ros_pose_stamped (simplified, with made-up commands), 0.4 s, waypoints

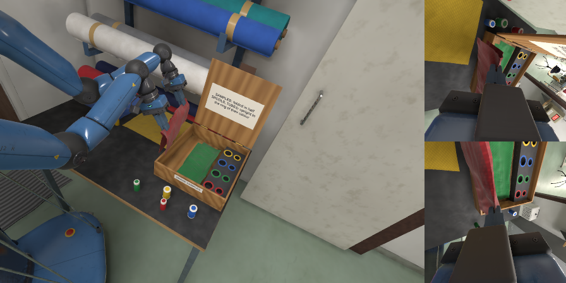R 549 101 222, 40 -30 -87, 70 -51 50, 2. L 669 259 221, 39 -30 -87, 70 -52 49, 2. Base. Camera 363 -493 753, 43 61 -67, 89 -39 22
right_pose: {position: {x: 0.5493, y: 0.1010, z: 0.2220}, orientation: {x: 0.862, y: 0.436, z: 0.116, w: 0.230}}
right_gripper: {position: 0.0022}
left_pose: {position: {x: 0.6688, y: 0.2591, z: 0.2205}, orientation: {x: 0.865, y: 0.432, z: 0.111, w: 0.230}}
left_gripper: {position: 0.0021}
base: {forward: 0.0000, left: 0.0000, turn_left: 0.000}

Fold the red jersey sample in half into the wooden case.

right_pose: {position: {x: 0.5484, y: 0.1006, z: 0.2228}, orientation: {x: 0.862, y: 0.435, z: 0.117, w: 0.231}}
right_gripper: {position: 0.0000}
left_pose: {position: {x: 0.6675, y: 0.2588, z: 0.2216}, orientation: {x: 0.865, y: 0.432, z: 0.112, w: 0.230}}
left_gripper: {position: 0.0000}
base: {forward: 0.0422, left: -0.0076, turn_left: -0.147}
